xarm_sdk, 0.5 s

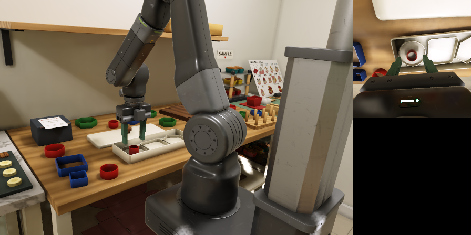R 406 4 921, 1 0 -100, -1 -100 0, 58. Base. Camera -305 473 1270, 70 -65 -30, -67 -74 6
arm.set_servo_cartesian([406.3, 4.0, 921.2, 179.8, -0.3, -0.8])
arm.set_gripper_position(452)
base.move(0.0, 0.0, 0.0)

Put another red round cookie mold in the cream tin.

arm.set_servo_cartesian([498.5, -21.3, 942.7, 180.0, 0.1, -0.8])
base.move(-0.2, 0.2, 0.0)
